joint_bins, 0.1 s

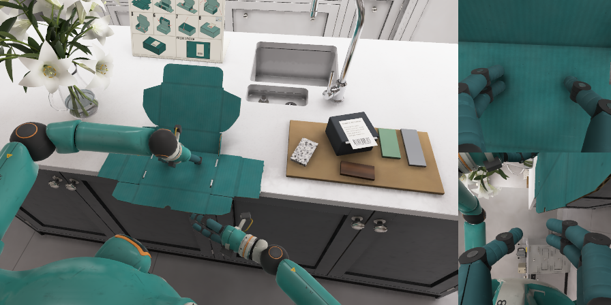R joints 2 66 -26 130 -31 21 -108, 319 -115 36, 36 93 -8, 7 -12 -99, 30, tips 0 -24 146, 12 23 146, -12 23 147. L joints 99 29 -84 91 -114 79 -5, 528 -19 22, 43 4 -90, -2 -100 -6, 77, tips 0 47 145, 12 -47 146, -12 -47 147. Torso joints 477. Base. Camera -17 -295 824, 59 13 -80, 15 -99 -5

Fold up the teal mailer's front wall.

127 121 126 120 130 132 128 61 128 128 128 128 128 128 128 128 128 127 127 127 127 127 127 128 157 128 128 128 128 128 128 128 128 128 128 128 128 128
